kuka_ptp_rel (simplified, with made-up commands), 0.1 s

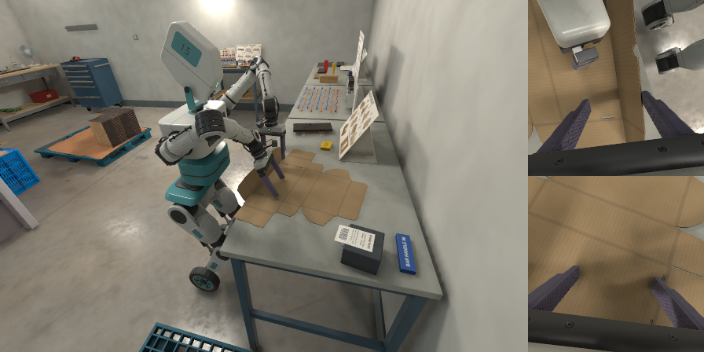R joints 124 17 -125 121 -102 58 104, 449 -62 19, 45 1 -89, 2 -100 0, 128. L joints 137 24 -127 114 124 -61 147, 389 93 83, 6 -5 -100, -98 20 -7, 91. Torso joints 278. Base. Camera 687 -944 699, -27 78 -57, 96 29 -6

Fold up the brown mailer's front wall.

R: PTP_REL {A1 -0.05, A2 -0.06, A3 -0.02, A4 -0.01, A5 -0.07, A6 0.00, A7 0.08}
R: GRIP(128.0)
L: PTP_REL {A1 -2.30, A2 1.57, A3 0.57, A4 -3.05, A5 0.73, A6 0.23, A7 -3.56}
L: GRIP(90.0)
